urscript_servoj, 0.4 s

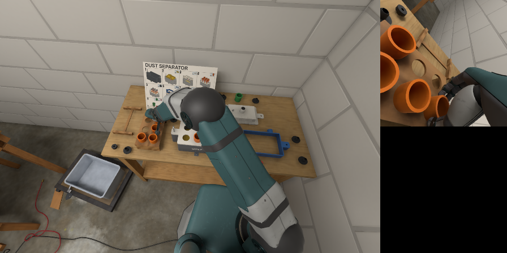R joints -58 52 92 -6 -31, 412 552 84, 33 -5 -94, 14 99 0, 42, tips 15 16 124, 21 72 126, 4 73 125. Torso joints 709. Base. Head 21 58. Camera 4 198 826, 49 19 -85, 35 -94 0
servoj([-1.0088, 0.9087, 1.6097, -0.0976, -0.5374])
rq_move(145)
set_thumb([0.015, 0.016, 0.124])
set_index([0.021, 0.072, 0.126])
set_middle([0.004, 0.073, 0.125])
set_torso([0.709])
set_base([0.000, 0.000, 0.0000])
set_head([0.3602, 1.0168])

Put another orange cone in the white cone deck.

servoj([-1.0089, 0.8870, 1.6173, -0.0833, -0.5375])
rq_move(190)
set_thumb([0.016, 0.033, 0.121])
set_index([0.020, 0.062, 0.123])
set_middle([0.004, 0.066, 0.123])
set_base([0.000, 0.000, 0.0004])
